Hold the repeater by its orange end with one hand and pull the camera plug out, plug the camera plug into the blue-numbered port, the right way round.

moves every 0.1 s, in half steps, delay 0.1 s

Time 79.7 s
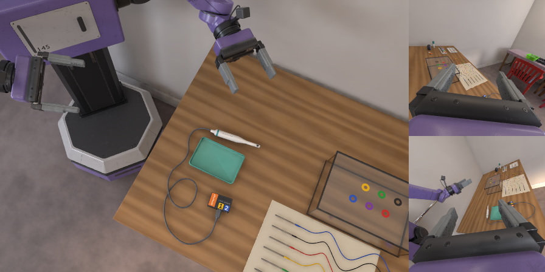C568 R445675351598520498491532406094e307662349 L544685360543515411410497456094e458622422

hold
L506506489502498501500
L513516472505496504500
L526532446508492509500e524508471
L536548421511488512496e541510466
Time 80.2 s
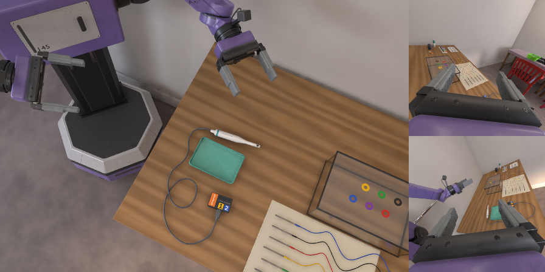C568 R445675351598520498491532406094e307662349 L545686358544516411411496455094e459622420

L544558404514484514500
L546566396515482517500
L542572392516482518500
L533576393518482520497
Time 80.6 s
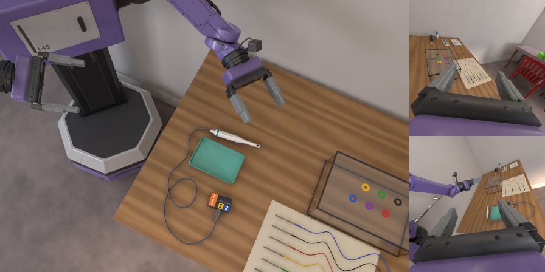C568 R445675351598520498491532406094e307662349 L552695343549526417415493448090e465625413

L522582394519480521500
L512586396520480519500
L501592400519478521500
L491596403521478522495
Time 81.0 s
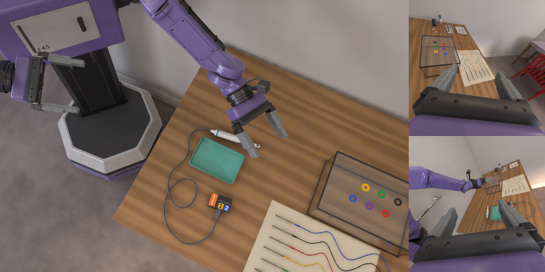C568 R445675351598520497491532406094e307662350 L556708326553540426422490438087e468633400

L479602408521476522500
L470606416522476523500
L458610427524476525500
L447610439525474526495
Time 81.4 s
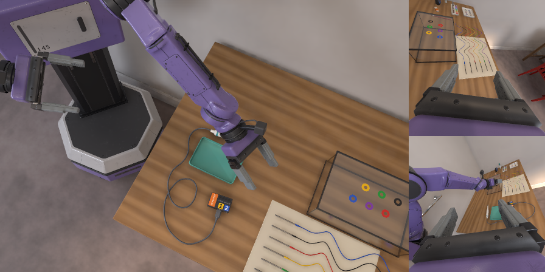C568 R445675351598520498491532406094e307662349 L553724311556555438432489428082e470643390

L437610451527472527500e531550468
L428608465527472527500e546542478
L424598482527472527500e560536487
L423588497525472526496e551534488
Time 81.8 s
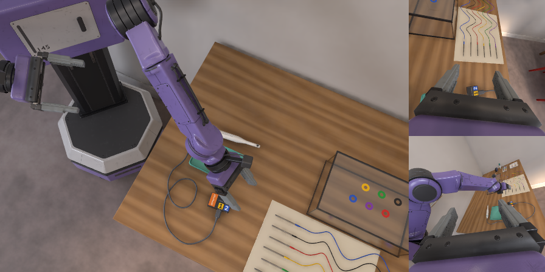C568 R445675351598520498491532406094e307662349 L543743304554572456445491417077e474652384

L420580510524472527500
L417574520525474526500e527532489
L427560523521478522500e522526492
L442544520516484518500
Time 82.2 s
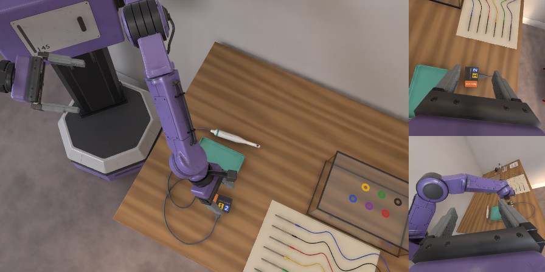C568 R445675351598520498491532406094e307662349 L528757306548585477461498408073e481659381

L465528515511490512500
L480516509506494508500
L489508504
hold
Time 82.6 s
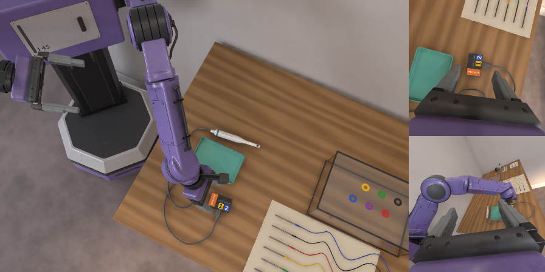C568 R445675351598520498491532406094e307662349 L524760308544588483465500406073e482660381

hold
hold
L502504501500500500497
L500516503500498500500
L501532506500498500497
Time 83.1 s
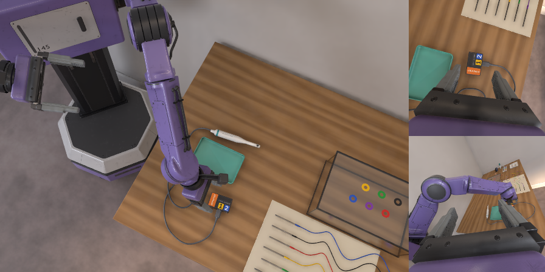C568 R445675351598520498491532406094e307662349 L524761308544588484465500406070e482660381

L499552507500496500500
L499566507
L501566506
L500558503500498500497
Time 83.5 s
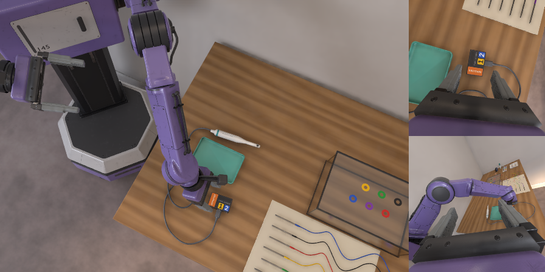C568 R445675351598520498491532406094e307662349 L524767308544588485467500406067e483665379

L502544501
L500532500
L500518500
L499510502
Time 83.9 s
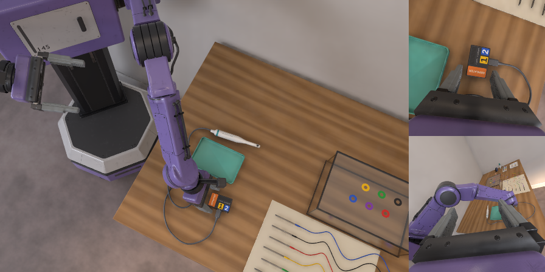C568 R445675351598520498491532406094e307662349 L524776309544588485468500405064e483671377

hold
hold
hold
L500500500500500500460
L500500500500500500460
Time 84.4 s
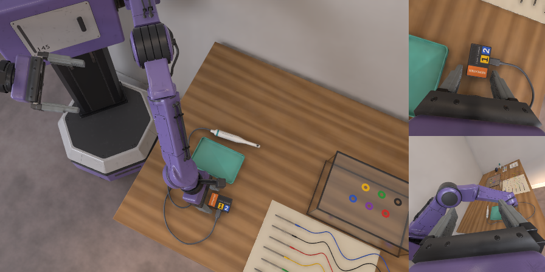C568 R445675351598520498491532406094e307662349 L524777309544588485468500405064e483671377

L500500500500500500460
L500500500500500500490
L500500500500500500490
L500500500500500500490
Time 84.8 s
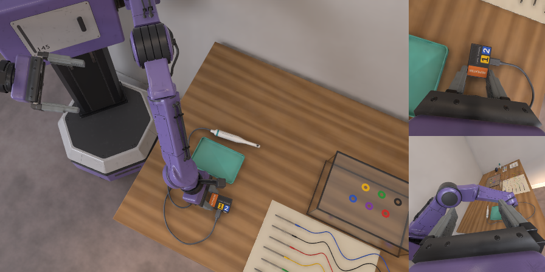C568 R445675351598520498491532406094e307662349 L524777309544588485468500405044e483671377

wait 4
R509516495497498503496 L500484500
R520534488495494509489 L499464502500502500500
R538560479492490516500 L496436505497508500500e493442518
R550576471490488522493 L491422511496514505500e499422530
R556590466487486526500 L484428520494526508500
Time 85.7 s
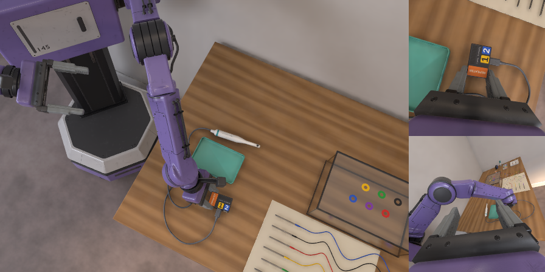C568 R447679349597524500492530405083e310659348 L523772309544588484466500406044e483668378

R559596463486486527492 L478444531491536511500
R559600463486484527500 L470464537490544512500
R559600463486484527493 L467476538489548514500
R559600463486484527500 L463484539487548516500
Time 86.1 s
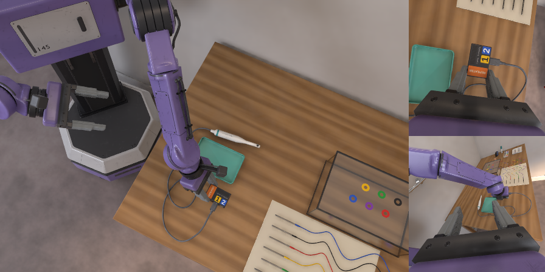C568 R457694343592538505496522402068e323658340 L521762313536589473451494413044e484654385

R559598463484484529493 L463488539487548516500
R559598463484484529500 L463490542487550516500
R560598461486486527492 L463490542487550516500
R560598461486486527500 L462492541487550516500
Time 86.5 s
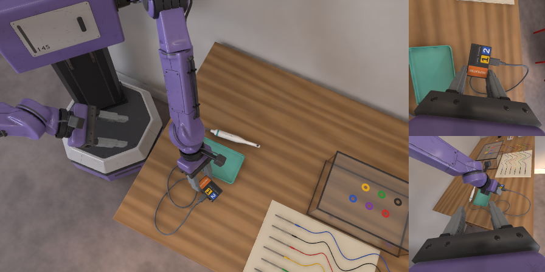C568 R466710337584553509503514401054e338665332 L515760319520589460431484430044e492646393

R558598460486486527493 L462492541487550516500
R557598461484484529500 L463492542487550516500
R557598461486484527494 L463490542487548516500
R554592462484486526500 L464490541489546514500
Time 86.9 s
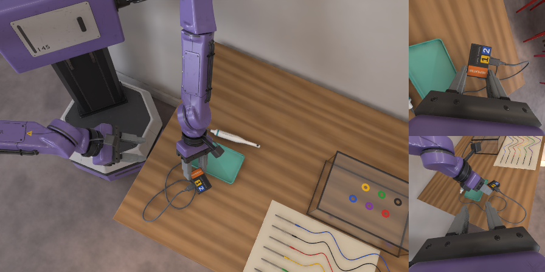C568 R476726330574566512510507401039e353671328 L509759326500587451416474453044e508645406

R549584465485488524497 L468492539489542514500
R538566472489490520500 L475492531491534511500
R528550479491494514500 L483494525492526509500
R516530487 L489496514
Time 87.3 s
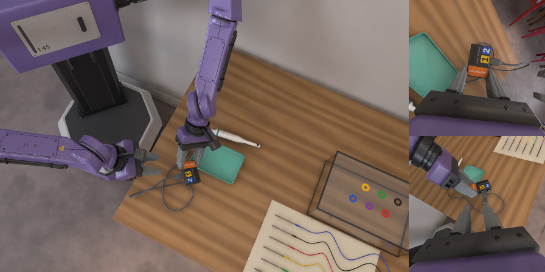C568 R485741325563577512518501402030e370678328 L504757333480583448409464477044e529658425

R508516491496498505500 L494498508497508503500
hold
L497500503500502500500
L499500502
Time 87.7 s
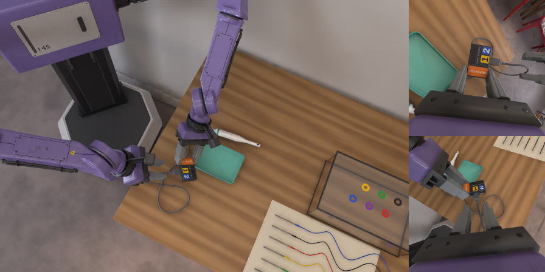C568 R486744323560579512519500402030e373679328 L503757334476582448409462482044e531661428

hold
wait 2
R509508502
R519518505500500500497
R532532508e538514510
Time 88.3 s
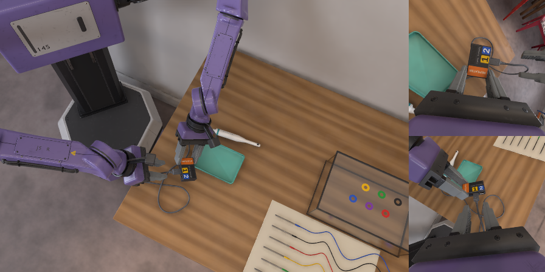C568 R487745323560579512519500402027e374680329 L502757334476582448409463483044e532661428

R538540508e540524512
R535542508e540526512
R526540506e526528509
R516528503500502497500e516516505
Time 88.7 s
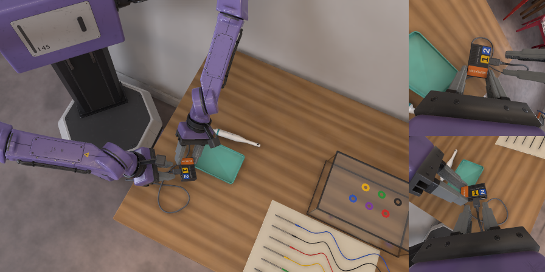C568 R493752324560579512519500402027e380684330 L503757334476582448409463483044e532661428

R509520502e510510503
Re504506501
R502506501500500500500
R502502501
